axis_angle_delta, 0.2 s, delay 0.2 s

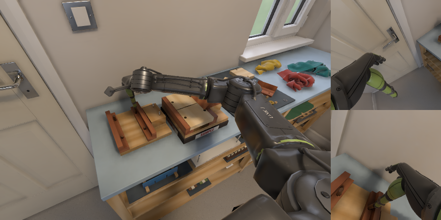R 643 -135 100, 29 0 -96, 96 3 29, 96, tips 15 -12 123, 24 106 124, 6 106 125, -10 40 66, -21 39 59. L 479 331 317, 0 -1 -100, -100 0 0, 96, tips 15 12 123, 21 -106 124, 4 -106 125, -13 -107 122, -28 -104 102. Base. Camera 96 -36 513, 65 -33 -69, -45 -89 0

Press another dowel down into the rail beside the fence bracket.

right position: 0.1 0.1 -1.1; thumb: 0.0 0.0 0.0; index: 0.0 0.0 0.0; middle: 0.0 0.0 0.0; ring: 0.0 0.0 0.0; little: 0.0 0.0 0.0
left position: 0.0 0.0 0.0; thumb: 0.0 -0.1 0.0
base: 0.0 0.0 0.0
